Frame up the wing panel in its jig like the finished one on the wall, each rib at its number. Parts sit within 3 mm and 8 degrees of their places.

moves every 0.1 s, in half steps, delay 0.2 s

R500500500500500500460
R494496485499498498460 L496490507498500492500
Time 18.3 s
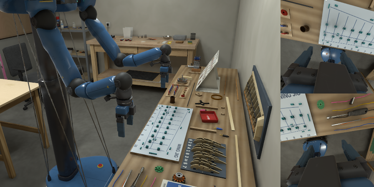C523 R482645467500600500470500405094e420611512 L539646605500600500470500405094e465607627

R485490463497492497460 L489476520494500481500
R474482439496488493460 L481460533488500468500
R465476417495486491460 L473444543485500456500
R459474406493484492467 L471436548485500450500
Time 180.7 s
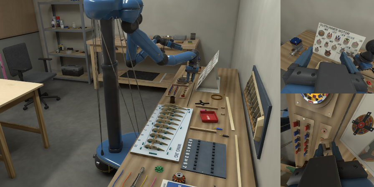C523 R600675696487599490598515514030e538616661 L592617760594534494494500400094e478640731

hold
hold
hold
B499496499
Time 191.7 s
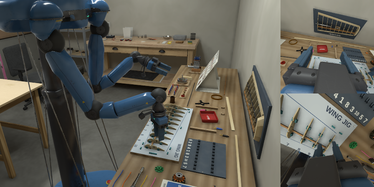C523 R521675491502600500537499407034e442633493 L544617590589534469467500406094e426640592

R476494402500544500500
R475494401500544500500
R474492401500542500500
R474492401501542502500
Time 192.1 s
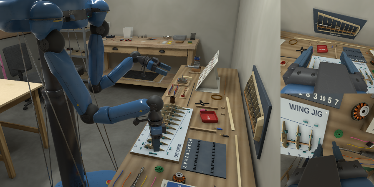C523 R515673466502600500500500400034e438634484 L544617590589534469467500406094e426640592

R474492403499542503500
R474492403499544503500
R472494404501544502500
R474498403500542500500
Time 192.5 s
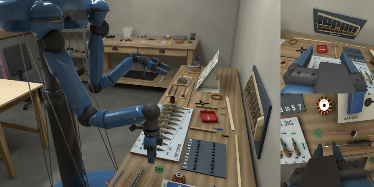C523 R510672446501600500471500404034e439633478 L544617590589534469467500406094e426640592

R474506407501540502500
R479516429501530502500
R487528456498520501500
R495530480
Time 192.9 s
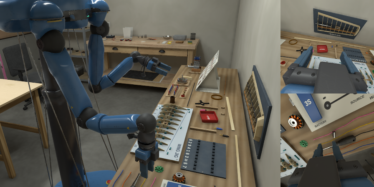C523 R504672425500600501442501419034e440630469 L544617590589534469467500406094e426640592

R499526496
R501514502500500500500
hold
hold
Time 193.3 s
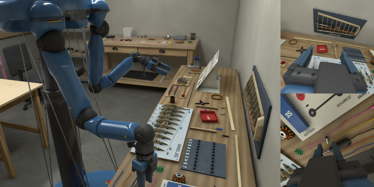C523 R502678419500600500434500424034e440630467 L544617590589534469467500406094e426640592

hold
hold
hold
hold
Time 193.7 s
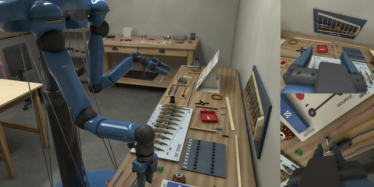C523 R503679419500600500434500425034e440630467 L544617590589534469467500406094e426640592

R498518501500498500489
R498534501500496500500
R498540501
R498540501500498500500
R498532501
